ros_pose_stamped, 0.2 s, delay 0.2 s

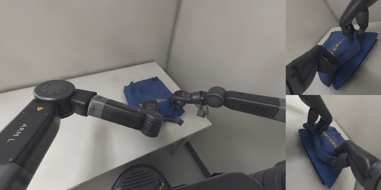R 405 -264 879, 17 16 -97, 70 67 24, 3, tips 15 33 125, 22 51 126, 4 51 126, -13 48 122, -28 49 110. L 386 -138 878, 22 -6 -97, -94 25 -23, 0, tips 17 -35 125, 21 -50 125, 6 -49 125, -13 -47 122, -28 -49 109. Base. Head -12 45. Camera 97 -20 1364, 65 -14 -74, -21 -98 1
right_pose: {position: {x: 0.4052, y: -0.2641, z: 0.8785}, orientation: {x: 0.388, y: 0.914, z: 0.110, w: 0.048}}
right_gripper: {position: 0.0035}
right_thumb: {thumb_x: 0.0149, thumb_y: 0.0325, thumb_z: 0.1253}
right_index: {index_x: 0.0218, index_y: 0.0513, index_z: 0.1260}
right_middle: {middle_x: 0.0037, middle_y: 0.0506, middle_z: 0.1259}
right_ring: {ring_x: -0.0129, ring_y: 0.0479, ring_z: 0.1223}
right_little: {little_x: -0.0279, little_y: 0.0486, little_z: 0.1096}
left_pose: {position: {x: 0.3861, y: -0.1376, z: 0.8785}, orientation: {x: -0.604, y: 0.789, z: -0.092, w: 0.071}}
left_gripper: {position: 0.0000}
left_thumb: {thumb_x: 0.0166, thumb_y: -0.0346, thumb_z: 0.1245}
left_index: {index_x: 0.0207, index_y: -0.0496, index_z: 0.1254}
left_middle: {middle_x: 0.0056, middle_y: -0.0490, middle_z: 0.1253}
left_ring: {ring_x: -0.0128, ring_y: -0.0473, ring_z: 0.1221}
left_little: {little_x: -0.0279, little_y: -0.0491, little_z: 0.1092}
base: {forward: 0.0000, left: 0.0000, turn_left: 0.000}
head: {pan: -0.208, tilt: 0.785}

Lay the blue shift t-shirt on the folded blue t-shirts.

right_pose: {position: {x: 0.3945, y: -0.2759, z: 0.8781}, orientation: {x: 0.397, y: 0.910, z: 0.110, w: 0.048}}
right_gripper: {position: 0.0000}
right_thumb: {thumb_x: 0.0197, thumb_y: 0.0744, thumb_z: 0.1050}
right_index: {index_x: 0.0183, index_y: 0.0287, index_z: 0.1151}
right_middle: {middle_x: 0.0052, middle_y: 0.0386, middle_z: 0.1193}
right_ring: {ring_x: -0.0114, ring_y: 0.0429, ring_z: 0.1191}
right_little: {little_x: -0.0278, little_y: 0.0486, little_z: 0.1096}
left_pose: {position: {x: 0.3759, y: -0.1463, z: 0.8777}, orientation: {x: -0.603, y: 0.788, z: -0.095, w: 0.074}}
left_gripper: {position: 0.0001}
left_thumb: {thumb_x: 0.0203, thumb_y: -0.0715, thumb_z: 0.1060}
left_index: {index_x: 0.0186, index_y: -0.0285, index_z: 0.1148}
left_middle: {middle_x: 0.0047, middle_y: -0.0397, middle_z: 0.1198}
left_ring: {ring_x: -0.0128, ring_y: -0.0470, ring_z: 0.1220}
left_little: {little_x: -0.0278, little_y: -0.0491, little_z: 0.1092}
base: {forward: 0.0000, left: 0.0001, turn_left: 0.000}
